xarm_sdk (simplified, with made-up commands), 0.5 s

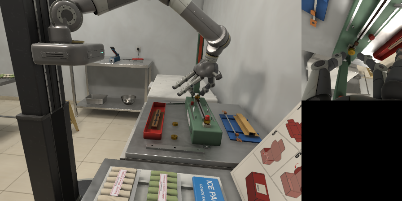R 647 151 112, -17 26 -95, -90 -43 5, 31, tips 0 -28 176, 30 125 157, 0 26 178, -30 125 157. Base. Camera 499 -794 366, -9 94 -32, 99 11 3
arm.set_servo_cartesian([647.3, 151.3, 112.2, 177.1, 17.8, -65.5])
arm.set_gripper_position(175)
arm.move_thumb(0.0, -28.3, 175.5)
arm.move_index(30.3, 124.6, 156.7)
arm.move_middle(0.0, 26.3, 177.9)
arm.move_ring(-30.3, 125.1, 156.7)
base.move(0.0, 0.0, 0.0)

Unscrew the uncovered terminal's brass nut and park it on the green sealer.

arm.set_servo_cartesian([647.1, 151.7, 96.7, 177.1, 17.8, -65.6])
arm.set_gripper_position(121)
arm.move_thumb(0.0, -24.4, 175.5)
arm.move_index(30.3, 125.2, 157.3)
arm.move_middle(0.0, 21.3, 177.9)
arm.move_ring(-30.3, 125.0, 156.4)
base.move(0.1, 0.0, 0.0)
